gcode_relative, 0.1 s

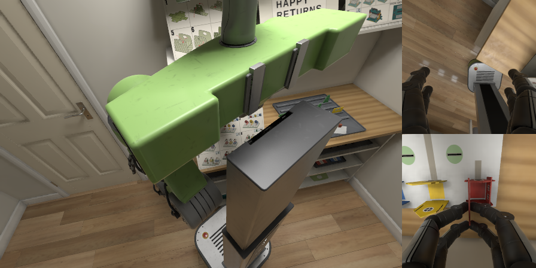R 607 -248 114, -1 0 -100, 40 92 0, 0, tips 19 -6 146, 18 7 146, -18 5 146, -18 -6 146. L 404 219 219, 0 0 -100, 0 -100 0, 126, tips 18 74 147, 18 -74 147, -18 -74 147, -18 74 147. Base. Camera -213 259 932, 59 -36 -73, -61 -79 -10

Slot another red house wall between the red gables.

T1 G91 G1 X0.2 Y-0.1 Z-0.5
